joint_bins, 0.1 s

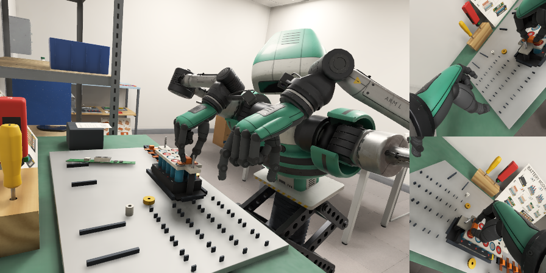R joints 126 19 -86 107 70 -91 86, 510 54 106, 5 1 -100, 100 2 5, 4, tips 15 33 124, 16 59 126, 6 45 63, -10 43 56, -22 42 51. L joints 129 78 -83 117 94 -79 21, 510 270 149, 0 1 -100, -94 34 0, 53, tips 16 -1 125, 15 -93 125, 6 -43 74, -10 -41 66, -22 -39 59. Torso joints 120. Base. Camera 821 587 313, -54 -81 -24, -84 52 13

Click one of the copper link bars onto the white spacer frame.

127 128 127 129 127 128 128 0 128 128 128 128 128 128 128 128 128 128 128 128 128 128 128 128 128 128 128 128 128 128 142 128 128 128 128 128 128 128 128 128 128 128 128 128 128 128 128 128 128 128
